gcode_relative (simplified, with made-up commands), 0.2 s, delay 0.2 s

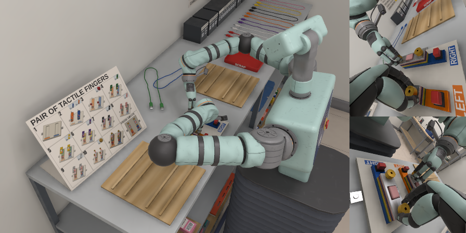R 471 -49 917, 0 -2 -100, -50 87 -2, 16, tips 11 24 104, 18 53 105, 3 53 105. L 387 56 916, -1 2 -100, -71 70 2, 17, tips 13 -25 104, 18 -55 105, 3 -54 104. Base. Camera 11 926 1847, 36 -64 -68, -87 -50 1

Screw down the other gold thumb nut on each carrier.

T1 G91 G1 X0.3 Y0.4 Z-0.3 A-0.2 B-0.4 C-20.9 S1.0
T2 G91 G1 X1.3 Y-0.2 Z0.5 A-0.1 B0.0 C-20.7 S1.4
T2 M100 (thumb) -0.2 -2.2 -1.2
T2 M100 (index) 0.1 1.3 -0.4
T2 M100 (middle) -0.2 2.4 -0.5
